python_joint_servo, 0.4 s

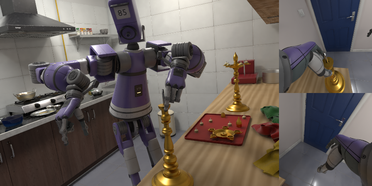R joints 78 94 -70 121 46 -71 101, 420 -467 241, 22 7 -97, 52 -86 5, 52, tips 15 1 124, 15 93 125, 7 43 75, -10 40 66. L joints 91 2 -59 68 65 -69 28, 548 -166 305, -19 -28 -94, -81 58 -1, 35, tips 16 -12 124, 15 -81 126, 6 -43 74, -10 -41 66. Torso joints 503. Base. Camera 1151 -591 505, -86 46 -19, 49 86 -12
right.servo_j([1.354, 1.639, -1.221, 2.112, 0.797, -1.246, 1.757])
right.gripper.move(0.052)
right.move_thumb(0.015, 0.001, 0.124)
right.move_index(0.015, 0.093, 0.125)
right.move_middle(0.007, 0.043, 0.075)
right.move_ring(-0.010, 0.040, 0.066)
left.servo_j([1.587, 0.032, -1.035, 1.195, 1.137, -1.209, 0.497])
left.gripper.move(0.035)
left.move_thumb(0.016, -0.012, 0.124)
left.move_index(0.015, -0.081, 0.126)
left.move_middle(0.006, -0.043, 0.074)
left.move_ring(-0.010, -0.041, 0.066)
torso.move(0.503)
base.move(0.000, 0.000, 0.000)

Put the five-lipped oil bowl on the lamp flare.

right.servo_j([1.333, 1.538, -1.118, 2.121, 0.781, -1.307, 1.695])
right.move_thumb(0.015, 0.001, 0.125)
left.servo_j([1.602, 0.034, -1.031, 1.206, 1.136, -1.218, 0.506])
left.move_thumb(0.015, -0.012, 0.124)
left.move_index(0.015, -0.082, 0.126)
torso.move(0.500)
